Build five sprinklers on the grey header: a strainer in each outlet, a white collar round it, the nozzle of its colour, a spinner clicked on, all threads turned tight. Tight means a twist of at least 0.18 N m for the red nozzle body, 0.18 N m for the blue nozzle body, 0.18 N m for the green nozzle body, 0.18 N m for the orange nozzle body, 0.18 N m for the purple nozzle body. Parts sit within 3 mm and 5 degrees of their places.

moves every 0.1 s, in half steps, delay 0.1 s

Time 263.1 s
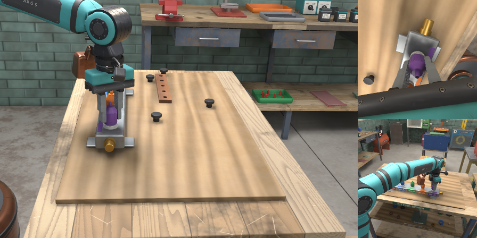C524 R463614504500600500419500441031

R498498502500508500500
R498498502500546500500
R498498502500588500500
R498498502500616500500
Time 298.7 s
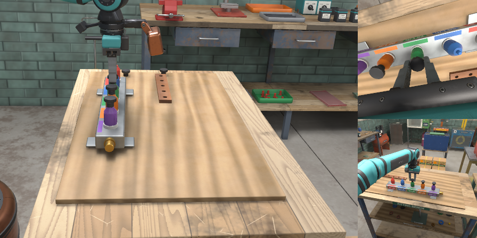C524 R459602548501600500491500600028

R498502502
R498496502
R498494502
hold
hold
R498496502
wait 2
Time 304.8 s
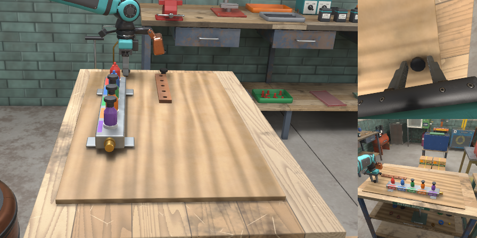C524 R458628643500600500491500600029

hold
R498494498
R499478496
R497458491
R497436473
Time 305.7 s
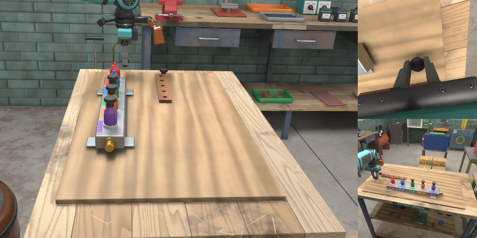C524 R458615636500600500491500600028

R497434380
R498442376
R497448373
R497452371
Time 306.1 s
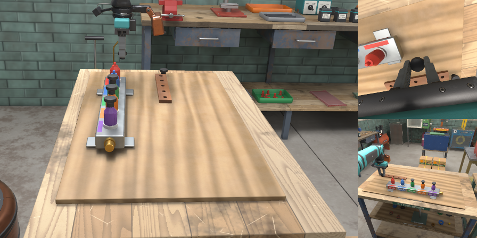C524 R458602613500600500491500600028

R497458371
R495464369
R495472369
R496482377
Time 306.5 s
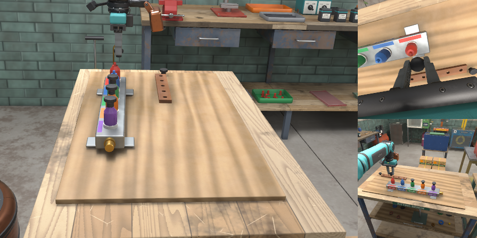C524 R457595593500600500491500600028

R497492392
R499508418
R498522445
R499524471
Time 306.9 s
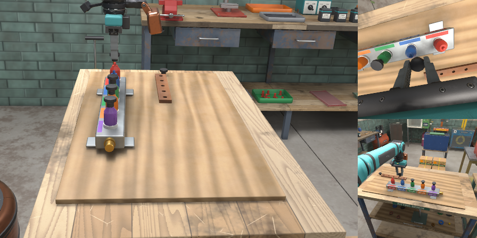C524 R457594572500600500491500600028

R498518489
R498508498
hold
hold
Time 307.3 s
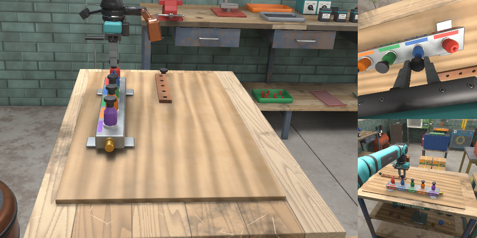C524 R457598569500600500491500600028

R498498502
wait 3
R498498502
hold
hold
R498498502
hold
hold
R498500500
R498502500
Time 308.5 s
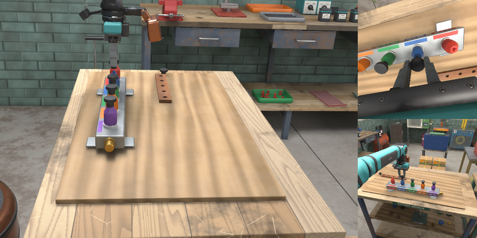C524 R457598570500600500491500600028

R498506500
R498508502
R498510502
R498512500
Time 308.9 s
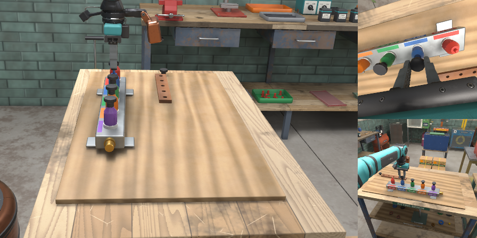C524 R457600570500600500491500600028

R498512500
R498512500
R498508500
hold
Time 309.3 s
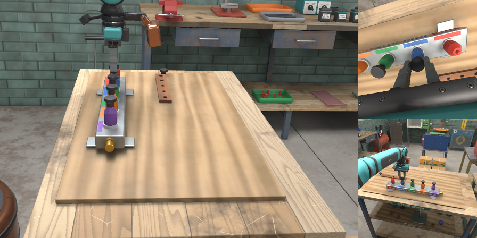C524 R457602570500600500491500600028

hold
R498510500
R498520500
R498528500
R498534500
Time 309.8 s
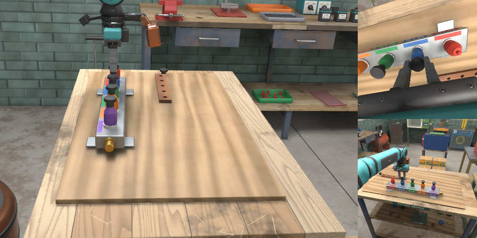C524 R457602570500600500491500600028

R498534500
R498532500
R498522500
R498510500
R498502500
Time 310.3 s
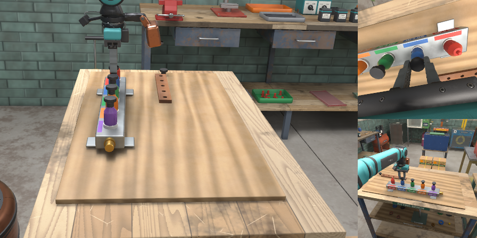C524 R457602570501600500491500600028

R498496500
R498494500
hold
hold
R498496500
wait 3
R498498500
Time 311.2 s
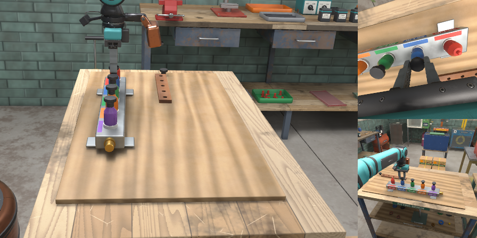C524 R457602570500600499491501600028

hold
hold
hold
R498498500500500500515
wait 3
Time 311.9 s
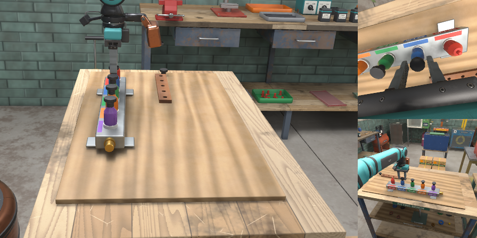C524 R457602570500600499491501600043

hold
R498486502502496500500
R497468504502492500500
R505448517502488498500
R514438537500482498500
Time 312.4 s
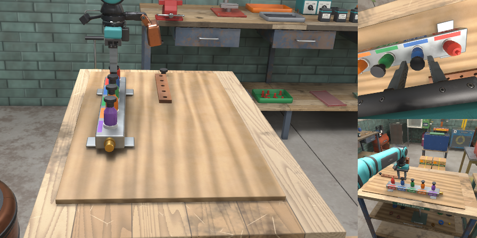C524 R457599570500600500488500599043

R527446566500478500500
R538464590500474500500
R546486606500472500500
R547500612500470500500
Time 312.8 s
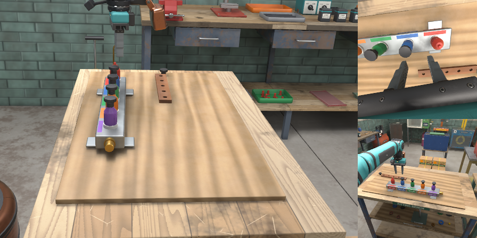C524 R462591582500600500475500597043

R545512612500470500500
R545522612502472500500
R545528610502472500500
R545532608502472500500
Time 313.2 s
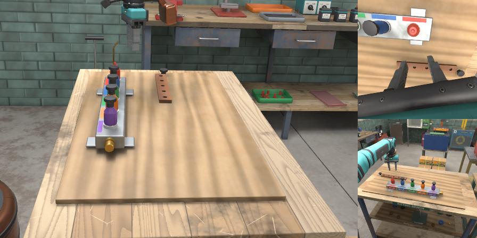C524 R470593599500600499459501591043

R545536608500472500500
R546540606500470498500
R544542606502470498500
R544544604502470500500
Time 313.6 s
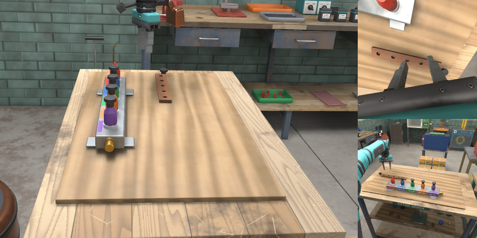C524 R478600619500600499444501583043

R543548601502472500500
R543552601500472500500
R538554592502472498500
R534554581502472500500
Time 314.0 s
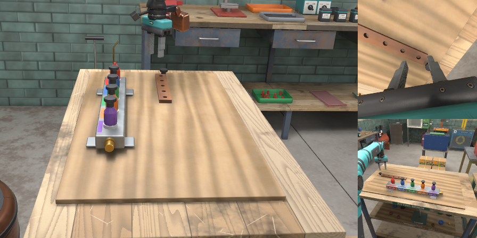C524 R487608637500600499430500571043

R525550562502474500500
R518546544500478500500
R510536524500482498500
R502522511500488498500
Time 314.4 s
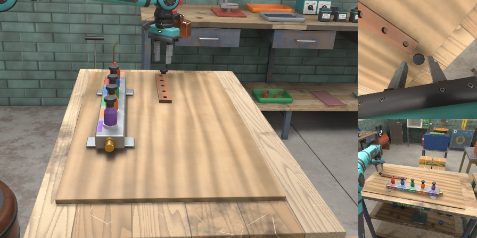C524 R492618650500600500419500559043

R500510502
R498502498502498500500
R498500498
hold
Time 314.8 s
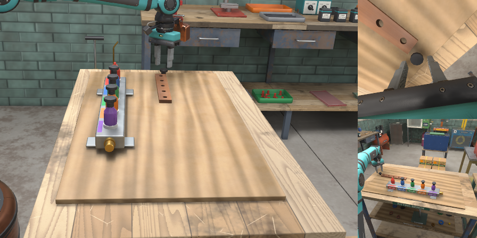C524 R493621651500600500416500555043

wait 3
R498496498
R499496496
hold
hold
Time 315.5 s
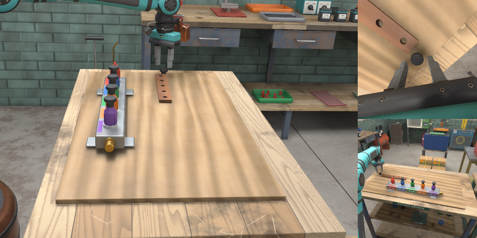C524 R493622651500600500416500555043

hold
R498514498
R498532498
R498536498
R498524498
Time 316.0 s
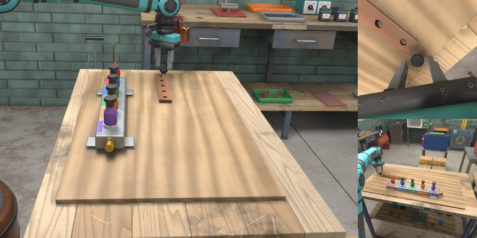C524 R493624651500600500416500555043

hold
R498500498
hold
R498496500500500500474
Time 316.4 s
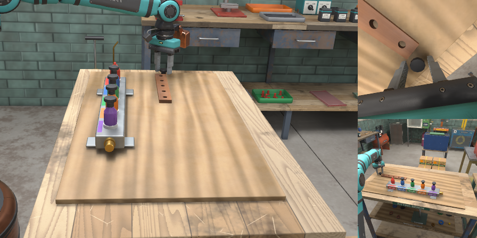C524 R493628651500600500416500555043

R498496500
hold
hold
R498488498500502500500
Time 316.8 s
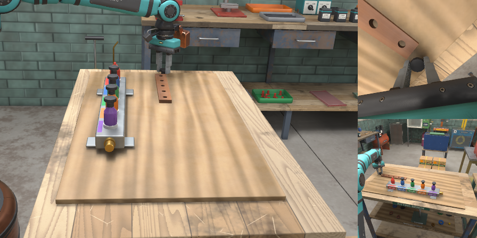C524 R493628651500600500416500555028

R499472496500506500500
R494448491500512500500
R487426481500520500500
R479410468500524498500
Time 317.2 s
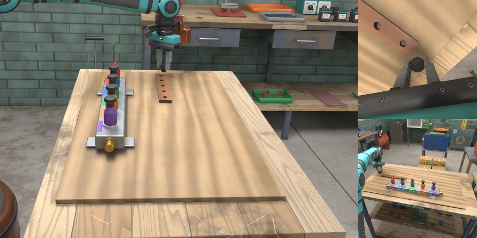C524 R492622650500600500419500558028

R468404452500528500500
R459408436500530500500
R451416422500532500500
R444426415500534500500
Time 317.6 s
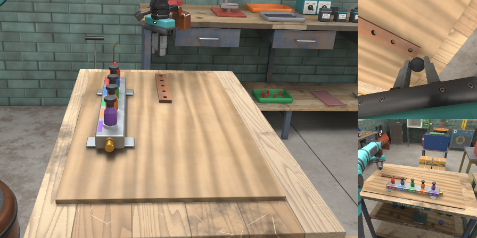C524 R487606642500600500430500572028

R441436410500532500500
R438446405500532500500
R439454401498532500500
R437462399498532500500
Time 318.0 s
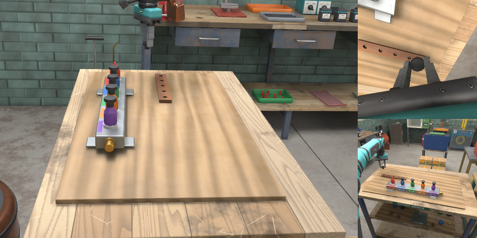C524 R477596626500600501446500584028

R435468399498532500500
R433476396500532500500
R431484396500532500500
R435496401500532500500
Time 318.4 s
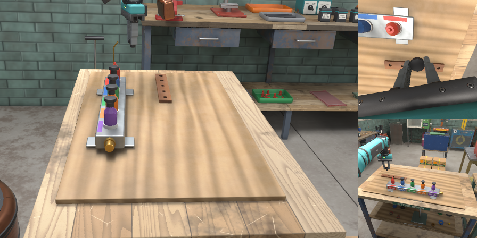C524 R466591608500600500464500593028

R441508412498532502500
R456522431498530502500
R472534454498526500500
R484536475500520500500
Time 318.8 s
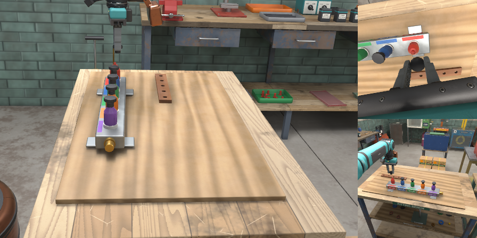C524 R456593594500600500483500598028

R492526490500512500500
R496514497500506500500
hold
hold
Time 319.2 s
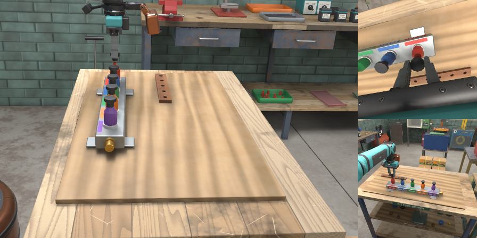C524 R455598592500600500490500600028

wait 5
R498498502
hold
hold
hold
hold
R498500500
R498504500
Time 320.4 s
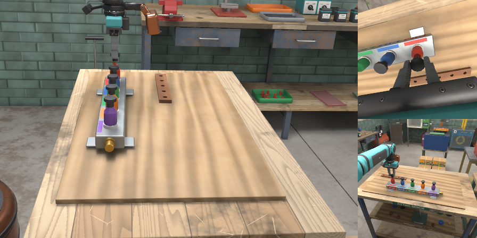C524 R455598592500600500490500600028

R498508500
R498510500
R498512500
R498512500
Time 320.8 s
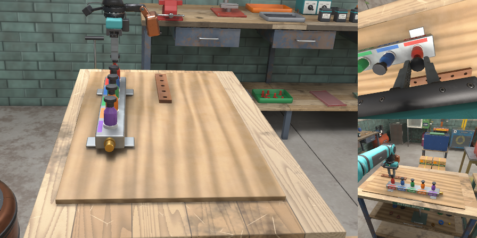C524 R455600592500600500490500600028

R498512500
R498510500
hold
hold
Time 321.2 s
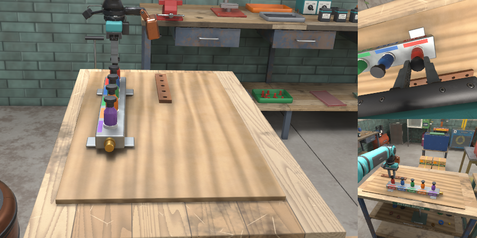C524 R455602592500600500490500600028

R498512500
R498520500
R498528500
R498534500
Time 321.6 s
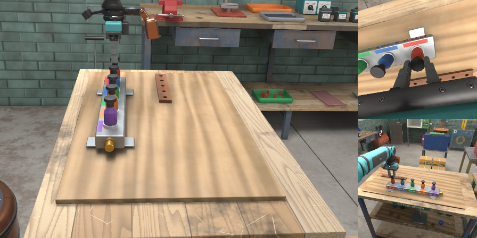C524 R455602592501600500490500600028

R500534500
R500532500
R500522500
R500510500
R500502500
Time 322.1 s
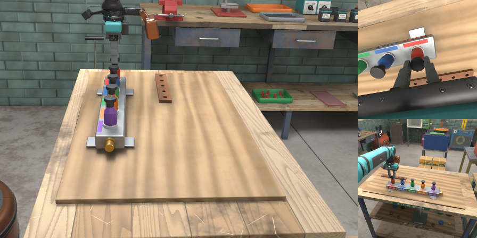C524 R455602592501600500490500600028

R498496500
R498494500
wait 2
R496496499
hold
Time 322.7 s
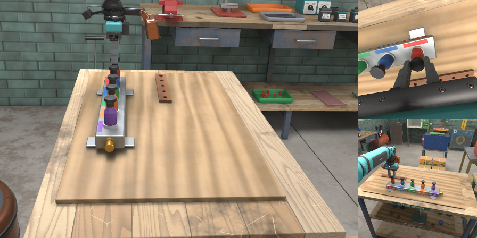C524 R455602592500600500490500600028

hold
hold
R498498500
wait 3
R498498500500500500515
hold
hold
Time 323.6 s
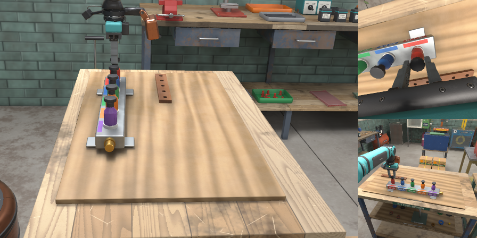C524 R455602592500600500490500600042

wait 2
R498486500
R498468500500502500540
R494446499500502500540
R488430498500500500540
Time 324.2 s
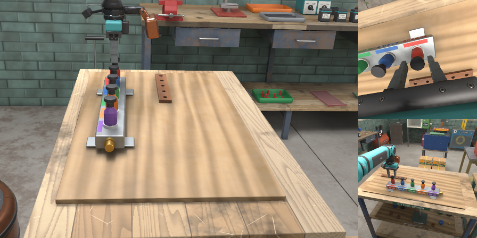C524 R455600592500600500490500600053

R476420496500500500535
R464414496
R452420495
R444428494
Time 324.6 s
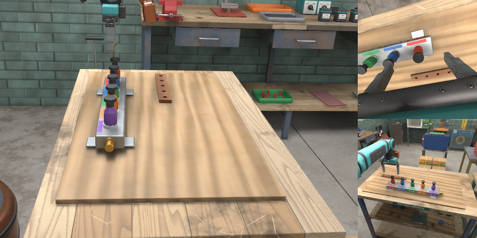C524 R451587591500600500491500600110

R442442494
R446456494
R454470496
R464480496
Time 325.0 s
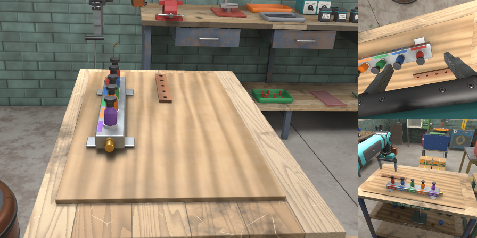C524 R442576591500600500491500600110

R478488498
hold
hold
R498498500
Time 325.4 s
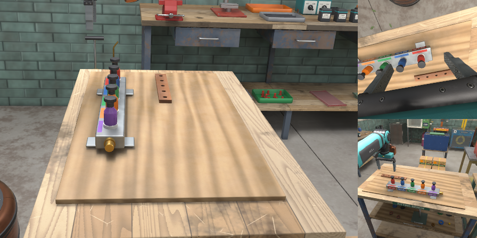C524 R437574590500600500491500600110

hold
hold
hold
hold
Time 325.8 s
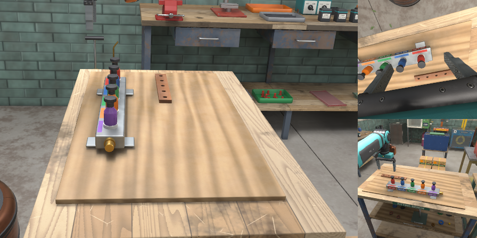C524 R437574590500600500491500600110

hold
hold
hold
hold
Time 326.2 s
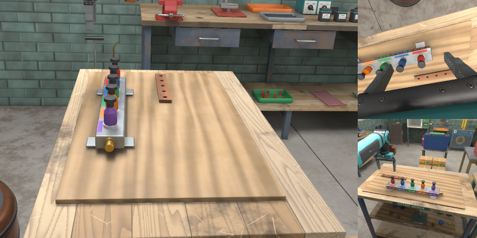C524 R437574590500600500491500600110

done
